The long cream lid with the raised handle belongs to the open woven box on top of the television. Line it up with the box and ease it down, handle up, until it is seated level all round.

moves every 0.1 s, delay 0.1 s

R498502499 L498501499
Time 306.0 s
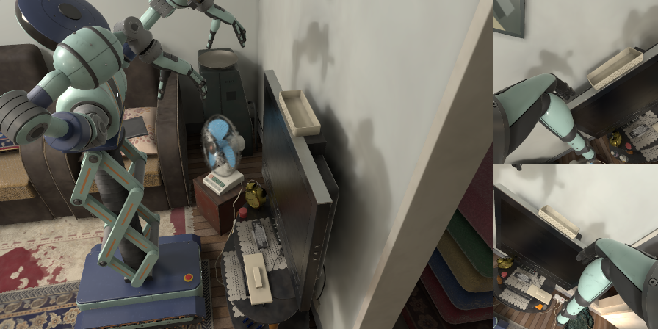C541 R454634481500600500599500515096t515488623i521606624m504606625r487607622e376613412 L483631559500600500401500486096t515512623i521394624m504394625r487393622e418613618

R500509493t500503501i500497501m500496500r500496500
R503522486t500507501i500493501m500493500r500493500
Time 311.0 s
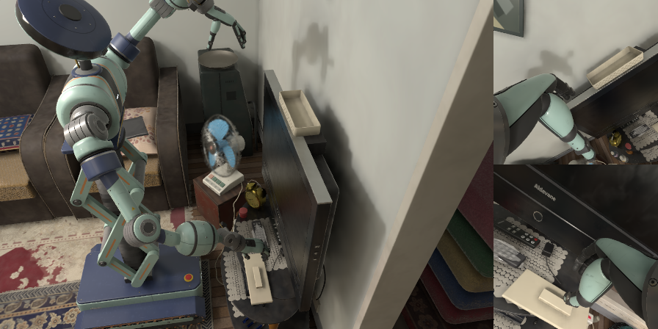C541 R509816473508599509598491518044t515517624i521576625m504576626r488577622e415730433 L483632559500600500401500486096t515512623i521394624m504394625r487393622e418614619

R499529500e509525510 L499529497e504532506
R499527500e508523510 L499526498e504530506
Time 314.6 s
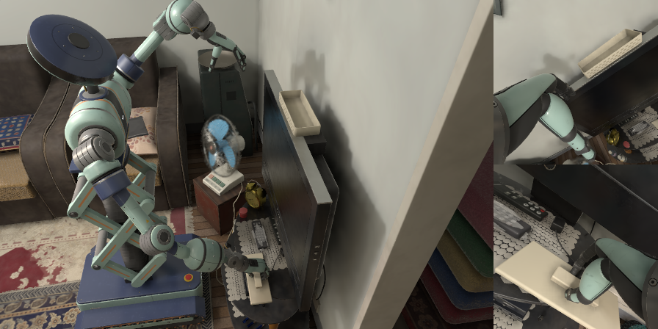C541 R512848473507599508598491518026t515523625i521564626m504564625r487562622e421754442 L483654559500600500401500486096t515512623i521394624m504394625r487393622e418636619

Rt501516496r500498499
Rt501516496i500493498m500494498r500497499
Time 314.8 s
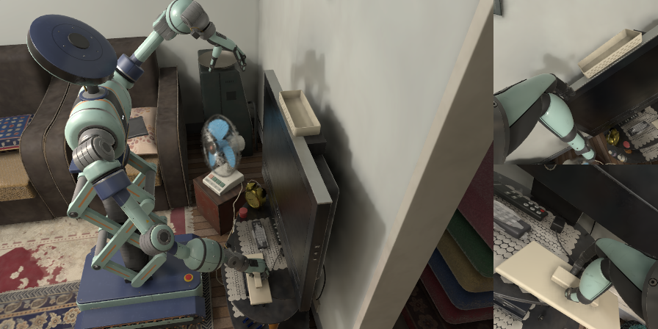C541 R512848473507599508598491518024t515525625i521564625m504563626r487562622e421754442 L483654559500600500401500486096t515512623i521394624m504394625r487393622e418636619

hold
Rm500493498
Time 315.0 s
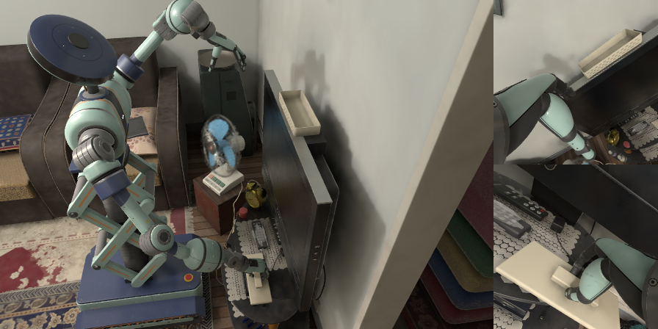C541 R511848473507599508598491518023t515525624i521564625m504563626r487562622e421754442 L483654559500600500401500486096t515512623i521394624m504394625r487393622e418636619

Rr501497499
L499500498
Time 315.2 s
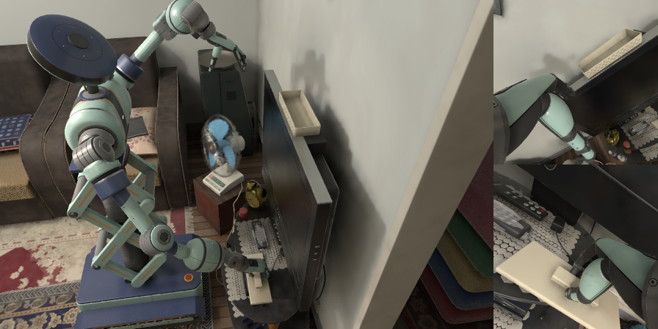C541 R511848473507599508598491518023t515525624i521564625m504563626r487562622e421754442 L483654559500600500401500486096t515512623i521394624m504394625r487393622e418636619

R498497500e505495507 L499496498e503501504
R498489500e505487507 L499488498e503492504
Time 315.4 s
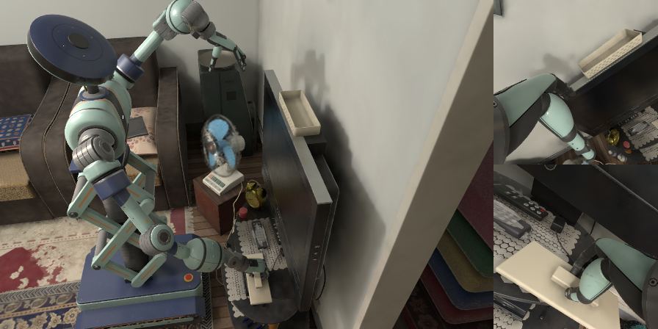C541 R511848473507599508598491518023t515525624i521564625m504563626r488562622e421754442 L483654559500600500401500486096t515512623i521394624m504394625r487393622e418636619

R498480499e504480506 L498479498e503485504
R497474499e503476503 L497474498e503482503
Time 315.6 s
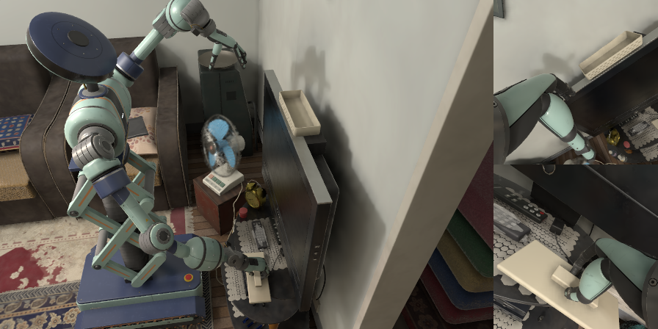C541 R512845473507599508598491518023t516525624i521564625m504562626r488562622e421752442 L484650559500600500401500486096t515512623i521394624m504394625r487393622e417634619

R497473500e504476503 L497474498e503482503
R499475500e506476505 L498476497e503482504
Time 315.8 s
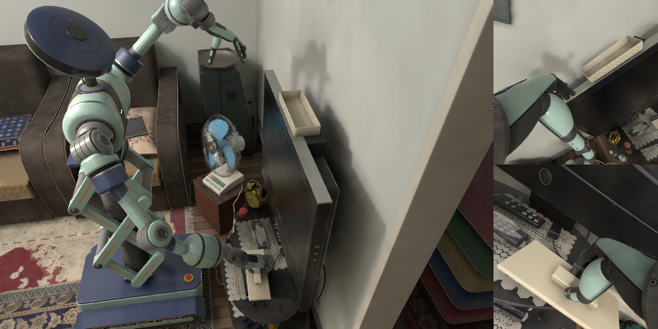C541 R511839473507599508598491518023t516525624i521564625m504562626r488562622e420747441 L483644559500600500401500486096t515512623i521394624m504394625r487393622e417629618

R499480499e507477508 L499480497e503484505
R499486500t499516496m501494497r500499500e509479513 L499487498e504487508
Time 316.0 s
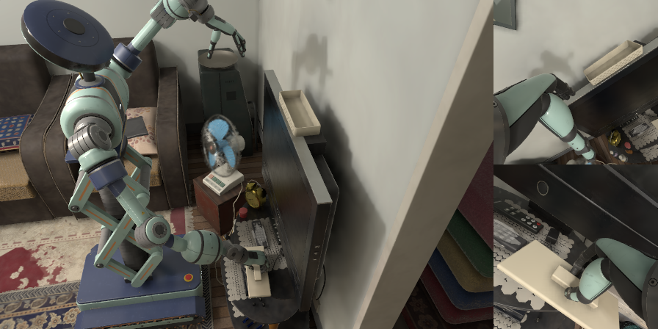C541 R511834473507599508598491518023t516525624i521564625m504562626r488562622e420742440 L483639559500600500401500486096t515512623i521394624m504394625r487393622e417624618

Re509487514 Le504495508
hold
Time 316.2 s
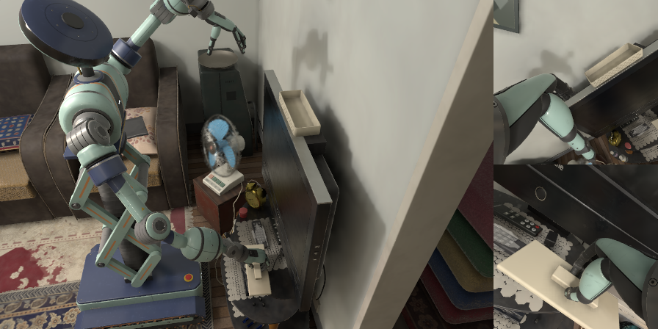C541 R511831473507599508598491518023t516525625i521564625m504562626r488562622e420738441 L483636559500600500401500486096t515512623i521394624m504394625r487393622e417620618

hold
R499500499
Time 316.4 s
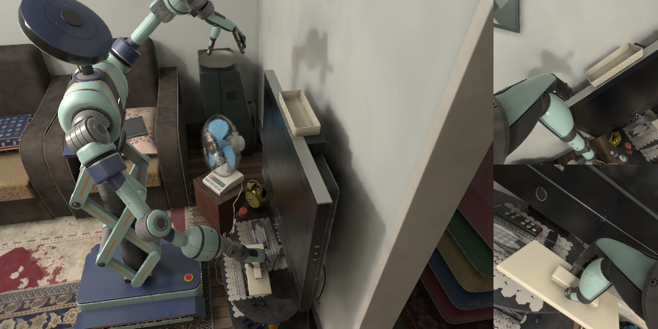C541 R511832473507599508598491518023t516525624i521564625m504562625r488562622e421737442 L483637559500600500401500486096t515512623i521394624m504394625r487393622e418619619

L499499497
R498498500
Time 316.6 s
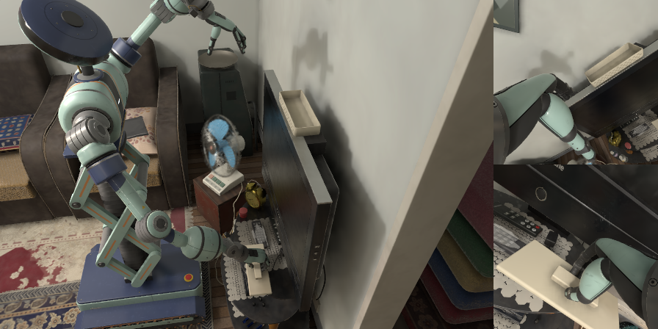C541 R511832473507599508598491518023t516525624i521564625m504562625r488562622e421737442 L483637559500600500401500486096t515512623i521394624m504394625r487393622e417619619

R498488502
R498476505
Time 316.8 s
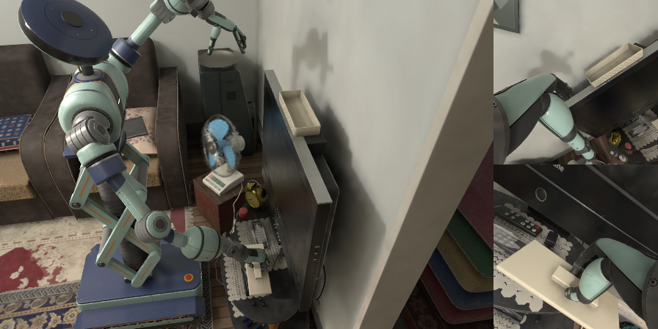C541 R511831473507599508598491518023t516525624i521564625m504562625r488562622e421737442 L484637559500600500401500486096t515512623i521394624m504394625r487393622e417619619

R498462508
R497453510500500499500
